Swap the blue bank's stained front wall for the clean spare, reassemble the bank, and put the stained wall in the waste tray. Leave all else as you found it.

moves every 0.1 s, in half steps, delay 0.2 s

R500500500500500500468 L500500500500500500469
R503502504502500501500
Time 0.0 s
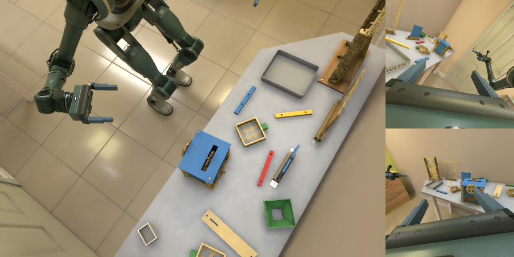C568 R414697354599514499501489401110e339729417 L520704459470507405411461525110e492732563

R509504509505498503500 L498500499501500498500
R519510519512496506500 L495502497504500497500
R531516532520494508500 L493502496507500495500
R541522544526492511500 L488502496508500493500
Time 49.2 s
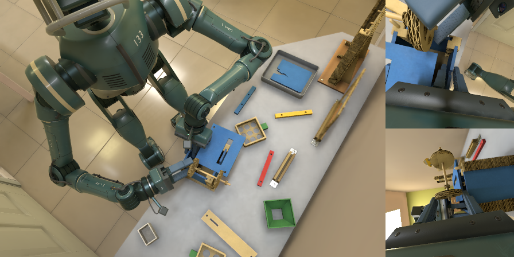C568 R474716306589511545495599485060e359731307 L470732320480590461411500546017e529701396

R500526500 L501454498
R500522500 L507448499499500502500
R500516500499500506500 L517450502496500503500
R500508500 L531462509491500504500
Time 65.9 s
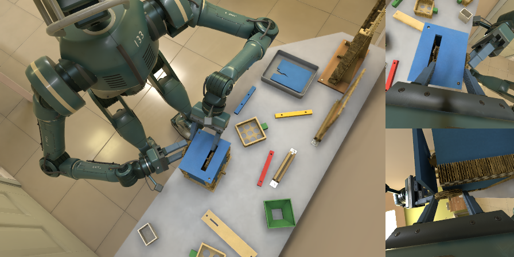C568 R467729325589514544492599485061e347734316 L482718324471580447412499547067e535699413

L499502502
L499504502
hold
L500504500
hold
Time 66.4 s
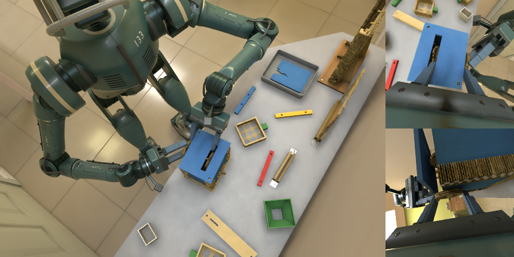C568 R467729325589514544492599485061e347734316 L482719325471580447412499547067e535699414

hold
L500502500500500500509
hold
hold
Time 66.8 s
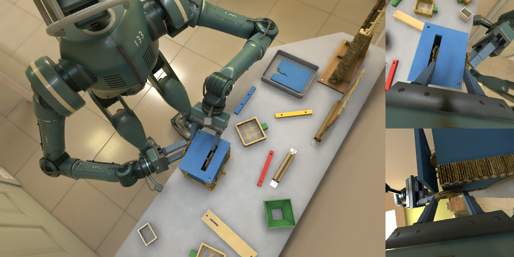C568 R467729325589514544492599485061e347734316 L482719325471580447412499547072e535700414

hold
L500498500
hold
hold
hold
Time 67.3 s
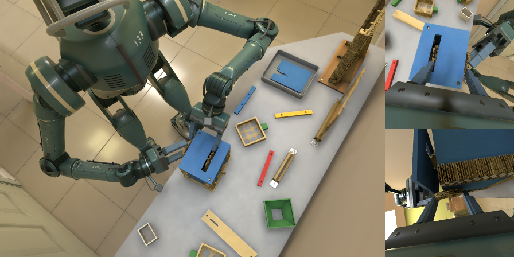C568 R467729325589514544492599485061e347734316 L482719325471580447412499547076e535700414

L500496500
L500490500
L502484501
L505482503
L514488507
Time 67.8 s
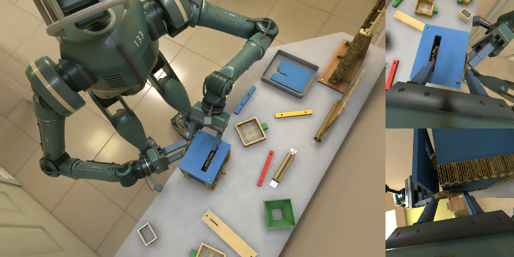C568 R467729325589514544492599485061e347734316 L482717325471580447412499547076e535699413

L520496510
L519502507
L511506506
L505508503
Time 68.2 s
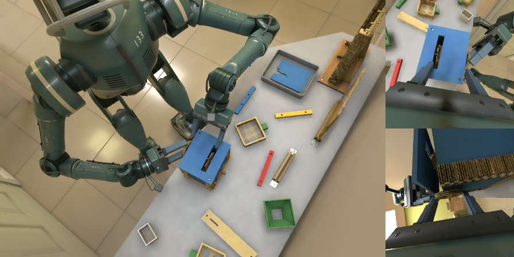C568 R467729325589514544492599485061e347734316 L485716326471580447412499547076e536698416

L502508501
L500508500
L499508502
L499508502
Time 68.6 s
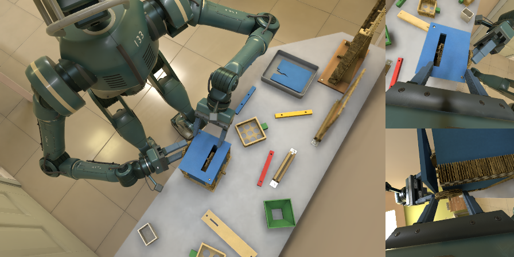C568 R467729325589514544492599485061e347734316 L486717327471580447412499547076e536698418

R500500500 L497510501
L497510501
L497510501
hold
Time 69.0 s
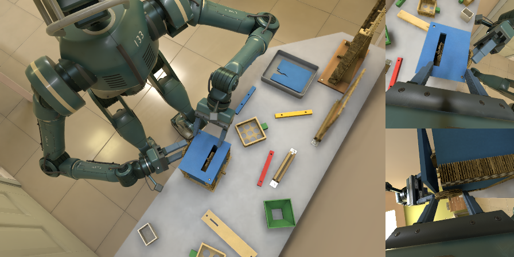C568 R467729325589514544492599485061e347734316 L486717327471580447412499547076e536698418

hold
hold
L498510499
hold
L498512499
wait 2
L498516499
L497518501
L499520502
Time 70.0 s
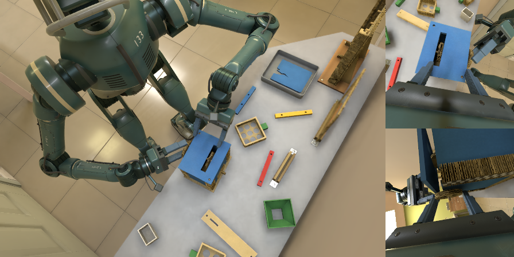C568 R467729325589514544492599485061e347734316 L486718327471579447412499547076e536699418

L500518500
L498510499
L499500497
L502490492
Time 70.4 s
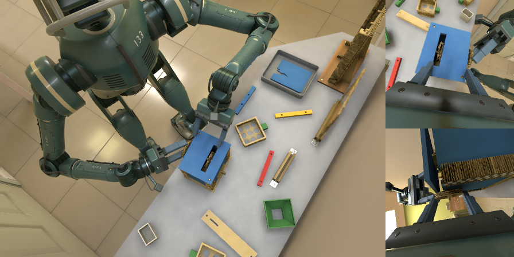C568 R467728325589514544492599485061e347734316 L486718327470579446412498547076e536699419

L507484483
L515486472
L521494464
L516498461
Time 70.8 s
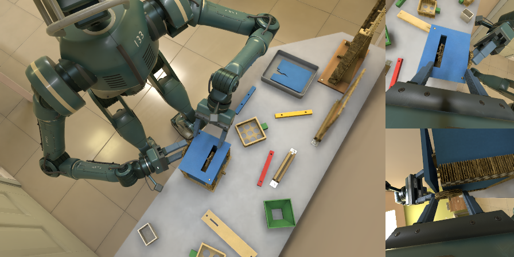C568 R467728325589514544492599485061e347734316 L486716325471580447412499547076e536698415

L507500461
L494500463
L488500467
L488500476
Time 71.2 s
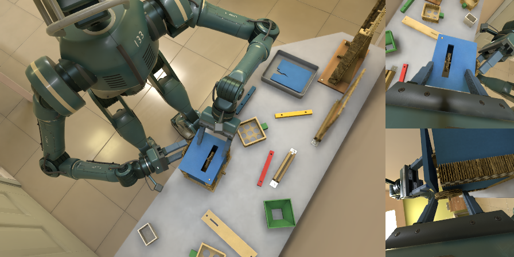C568 R467728325589514544492599485061e347734316 L489715317471580447412499547076e535698408

L492500485
hold
L499500497
hold
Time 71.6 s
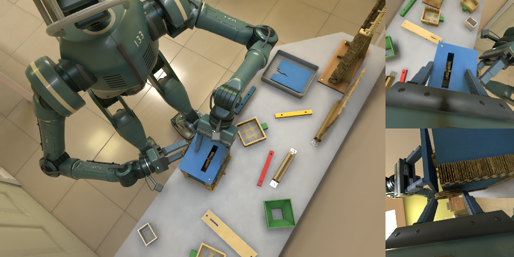C568 R467728325589514544492599485061e347734316 L487715312471580447412499547076e533698404

hold
L503500506
L508500515
L511500526
L512500533
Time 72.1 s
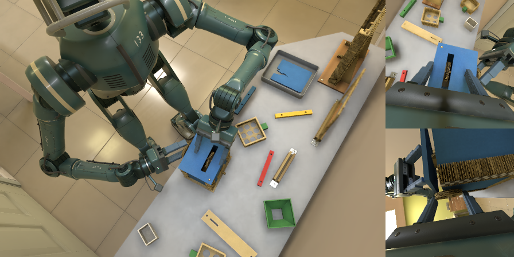C568 R467728325589514544493599485061e347734316 L487715313471580447412499547076e534698406

L505500539
L496500538
L488502536e508492529
L484502535
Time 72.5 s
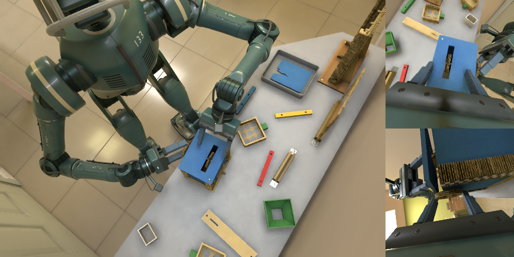C568 R467728325589514544493599485061e347734316 L489715320471580447412499547076e536698413

L486504527
L490508515
L496510507
L499512502
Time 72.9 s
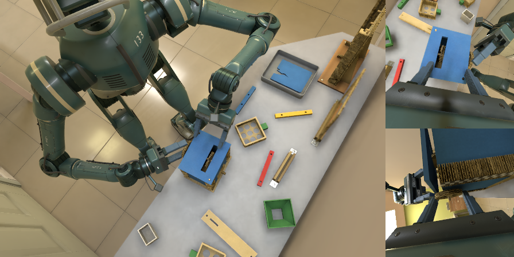C568 R467728325589514544492599485061e347734316 L486716326471580447412499547076e537697417

L498514499
L498518499
L498522499
L497524501
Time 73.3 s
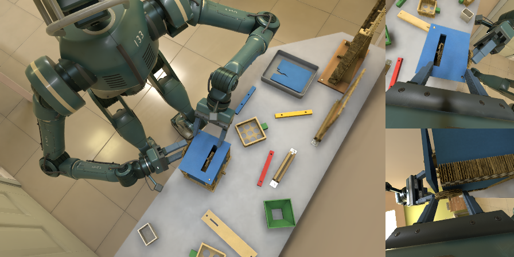C568 R467729325589514544492599485061e347734316 L486718327471580447412499547076e536698418

L497524501
L498526499
hold
hold
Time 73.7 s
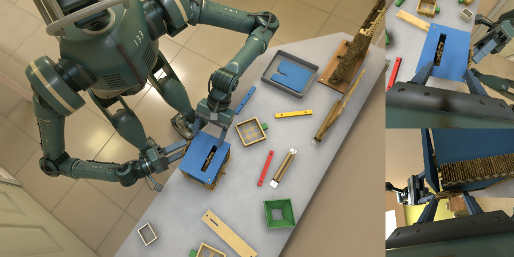C568 R467729325589514544492599485061e347734316 L485718327470579446412499547076e536698419

L500520500
L499514502
L499512502
L497510501
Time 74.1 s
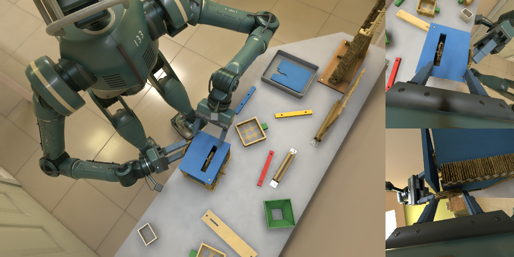C568 R467729325589514544492599485061e347734316 L486718327470579446412498547076e536698419

L498508499
L500508500
L500506500
hold
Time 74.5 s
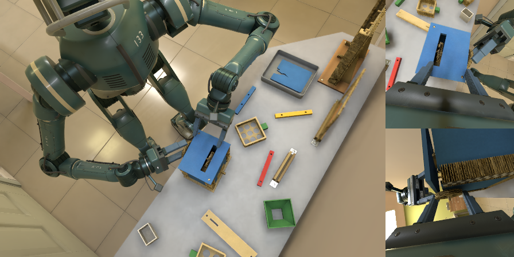C568 R467728325589514544492599485061e347734316 L485718327471579447411499547076e536698418

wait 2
L499508502
L498508504
hold
L499510506
L499510506
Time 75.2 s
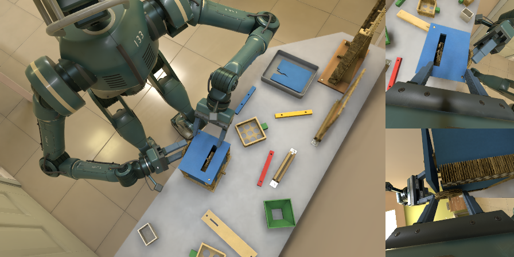C568 R467728325589514544493599485061e347734316 L485718327471579447411499546076e536698418

L499510506
hold
L500510504
hold
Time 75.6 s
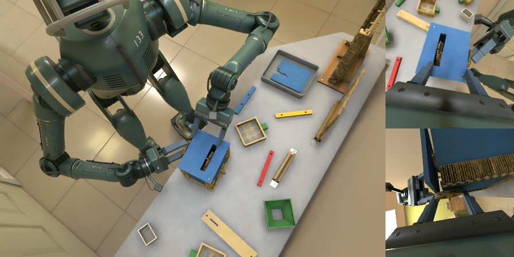C568 R467728325589513544493599485061e347734316 L485718328471579446411499546076e536698419

hold
L502506501
L501500498
L501490498
R500502500500500500517 L498478499
L495470502501504494500
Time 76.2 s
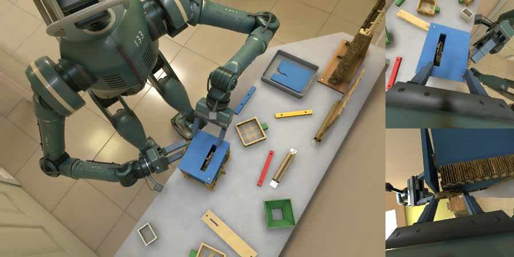C568 R467728325589513544493599485061e347734316 L485717327471580447411499546076e536697418

L494474503499508488509
L494484503498514481500
L494496503499520475500
R495500497 L493502505501524471500
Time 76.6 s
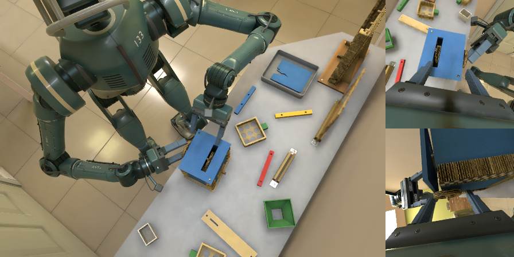C568 R467729325589513544493599485078e347734317 L484712328475582448414506551085e537694414

R486500493 L493502505500524470500
R474498484 L495502504500522470500
R465496475 L494504503500522470500
R461494457 L494502503500524470500
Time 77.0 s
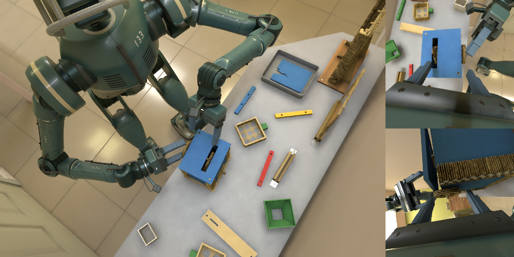C568 R465728324589513544493599485078e344733317 L483712329484586452427523565085e537691409

R462490440 L494502503499524472500
R467486429 L495502504499522472500
R477486427 L495502504500522470500
R505484435502502501500 L494500503500524470500
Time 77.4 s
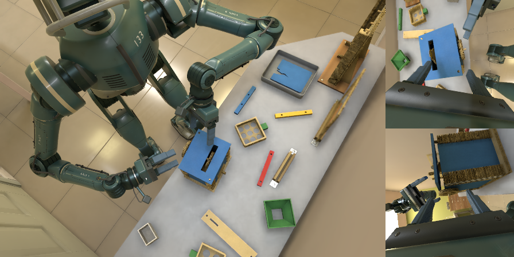C568 R457726312589514544492599485078e339729315 L481713330495588453445537575085e536688404

R532486442504506502500e542506475 L494502503500524470500
R560488450505508503500 L495504502499522472500
R575488455505510503500 L496506503499520475500
R581486456505510503500 L496512503501516480500
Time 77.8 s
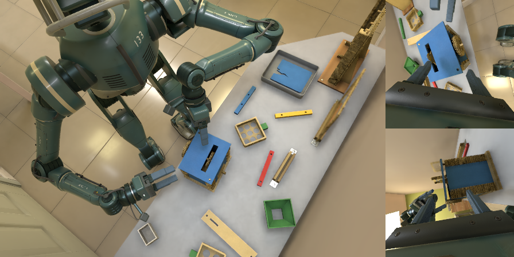C568 R462724299590514541491599487078e347729310 L480713330506588453468547582085e535685399

R580488458507510504500 L496522503500510487500
R578488459506510505500 L497528501499506493500
R574490462504510505500 L500532500
R564492472504508502500 L500528500
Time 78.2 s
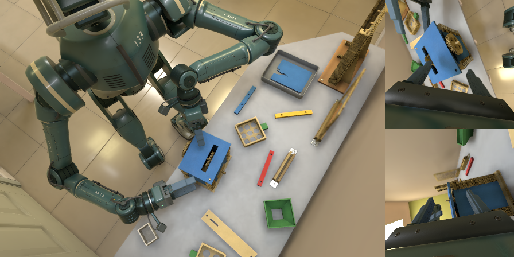C568 R479721290592514536488599492078e363729303 L479717331511587452481549585085e534685398

R553494485504508502500 L500520500
R539496498 L500512500
R528498508 L500510500
R520500513
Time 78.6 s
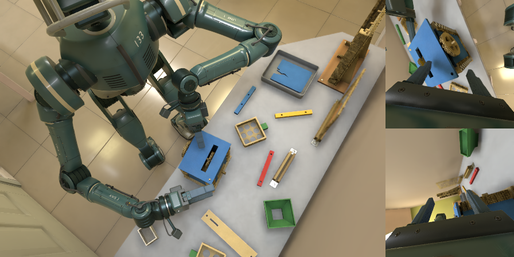C568 R490719286594515531486599495078e373727300 L479722331511587452481550585085e534688399

R516500513 L500504500
R512500508
R506500505
hold
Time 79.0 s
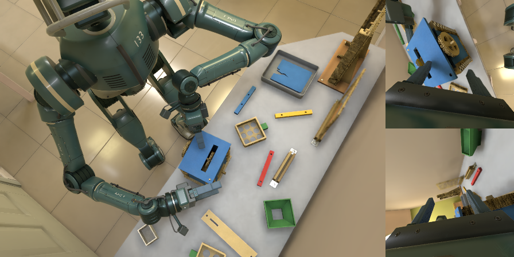C568 R494719289594515531486599495078e376727300 L479723331511587452481549585085e534688399

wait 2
R499500502 L501500498
R500500504 L502500496502500501500
R499502506 L504502493506500501500
R500502509 L503502490508500502500
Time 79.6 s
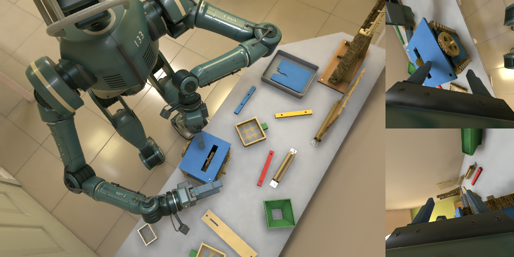C568 R494719289594515531486599495078e376727300 L480723330511587452481549585085e534688399

R499500511 L504502488508500502500
R498500512 L504502488506500501500
R497500510 L503502490
R498500508 L502502492502500501500
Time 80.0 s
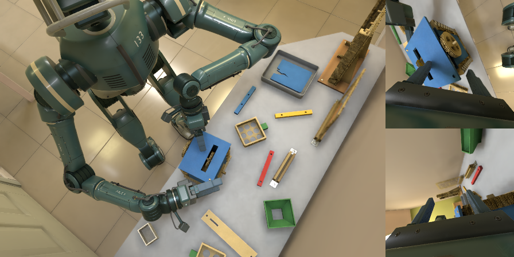C568 R494719291594515531486599495078e375728301 L480723328510590457480544587085e534688397

R499500511 L502500492
L502500492
hold
R500502509
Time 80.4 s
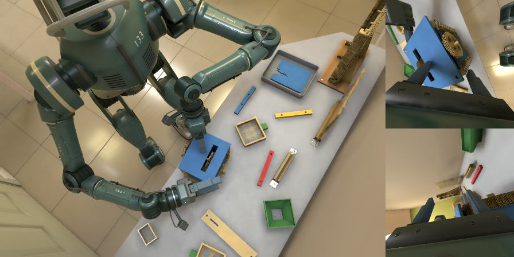C568 R494719292594515530486599494078e374728301 L480723328509591459480542589086e533688396

hold
R500502509504498502500
hold
hold
L504500493500498500500
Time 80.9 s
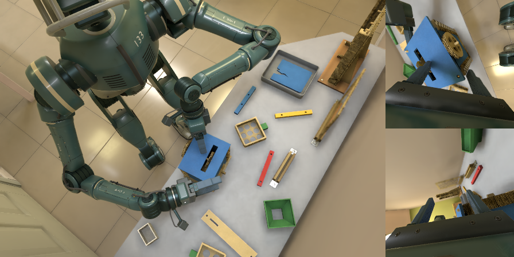C568 R494719292594515530486599494078e374728301 L480723328509591459480542589086e533688396

L504500493502498501500
L502502492506500501500
L502502492508500502500
L502502492510500503500
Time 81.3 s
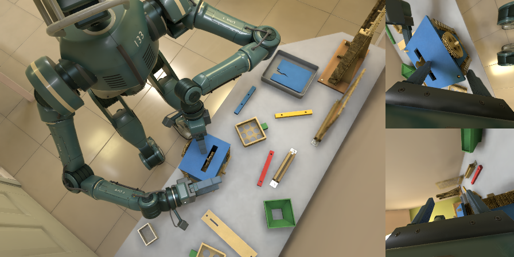C568 R494719292594515530486599494078e374728301 L481724327508593463479538590086e533687395

L504502493508500502500
L502502492506500501500
L502504492504498500500
hold
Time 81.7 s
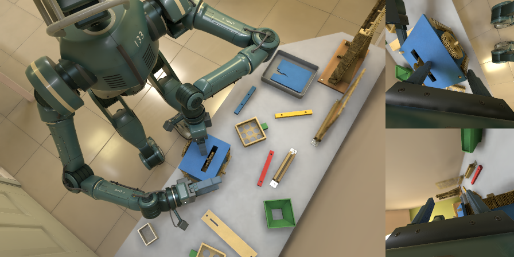C568 R494719292594515530486599494078e374728301 L481724327506595470479530593085e532687392

hold
L505502494500500500500
hold
hold
L503504495503498499500
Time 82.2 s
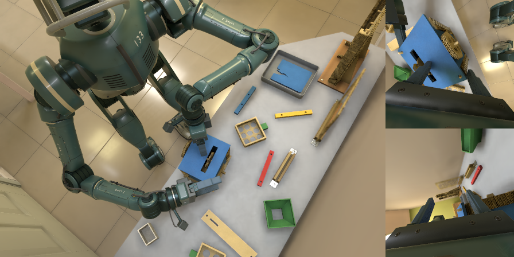C568 R494719292594515530486599494078e374728301 L481724327506596472479529593085e532687392

L503504495504498500500
L503506495508498502500
L503506495511498501500
L504508493511500501500
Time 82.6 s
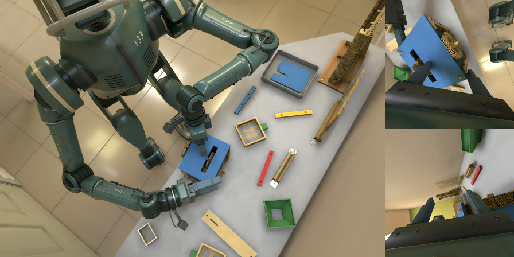C568 R494719292594515530486599494078e374728301 L480725327506596473479527594085e531687391

L504508493508500502500
hold
hold
L503510495
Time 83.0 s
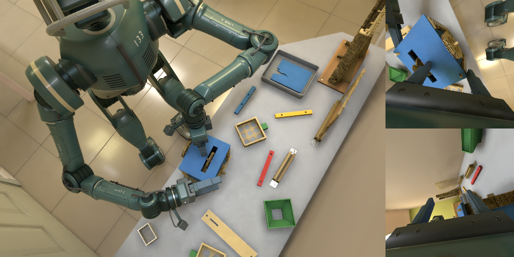C568 R494719292594515530486599493078e374728301 L480724327505598479478522595084e531686390

L505510496500498500496
hold
L504510497
hold
hold
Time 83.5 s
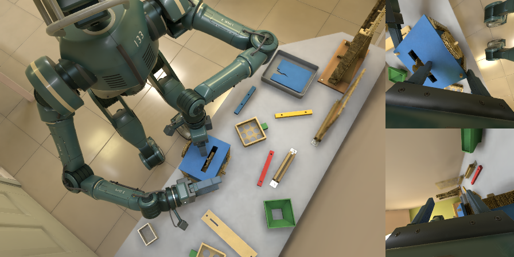C568 R494719292594515530486599494078e374728301 L480724327505598478478522595083e531686390

L502510496498498499503
L502506496496498498500
L503502495494500499500
L503498495492500498500
R499500506 L502494496490500497500
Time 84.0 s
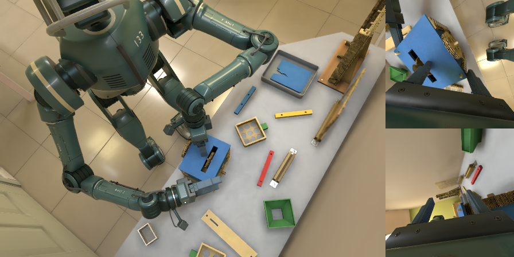C568 R494719292594515530486599494078e374728301 L481725327505597476478525594087e531686391

R500500504 L501492498488500496500
R502502501 L502494501488500498500
R502502496 L500494504488498498500
R502504492 L500494509486498497500
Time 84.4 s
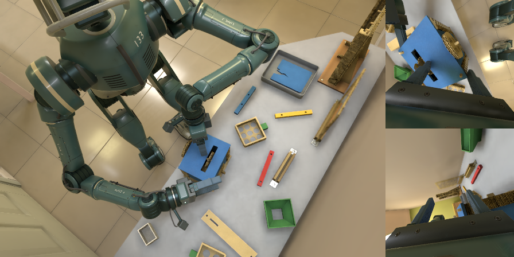C568 R494719292594515531486599494078e374728301 L481724327507595470479531593086e532686392

R502508488 L498494512484500496500
R504508488 L497494514482500495500
R504510488 L496494512482500495500
R503508490 L497494510486500497500
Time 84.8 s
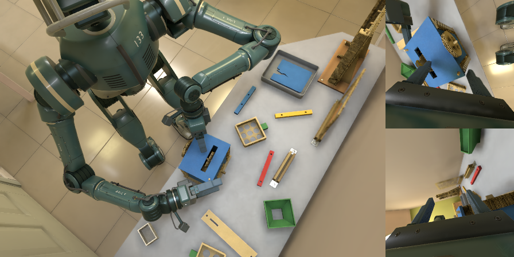C568 R494721290594515531486599495078e375728301 L480722329510591460479542589086e534687396

R502506492 L498496508492500498500
L500498504496500500500
hold
L500502500500500500500
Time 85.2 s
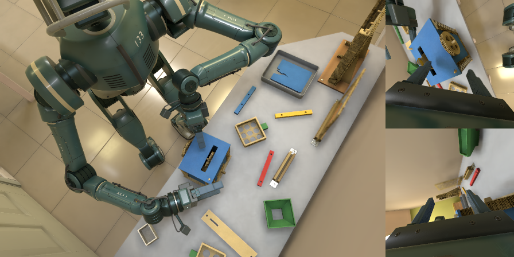C568 R495722289594515531486599495078e376728301 L480721331511588453480548585086e534687399

hold
R498500499 L500500500
R497500494 L500494500
R495500488 L500484500
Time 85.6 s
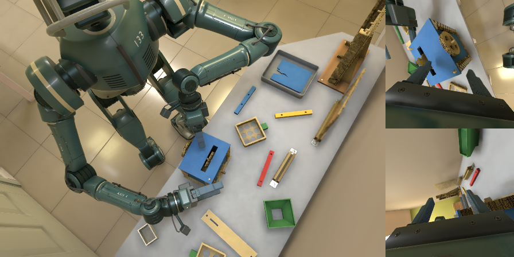C568 R495722288594515531486599495078e376728301 L480721331511588453480548585086e534688399

R490500477 L500472500
R484500469 L501460503
R474502475 L500452504
R464504488e473508509 L499450506
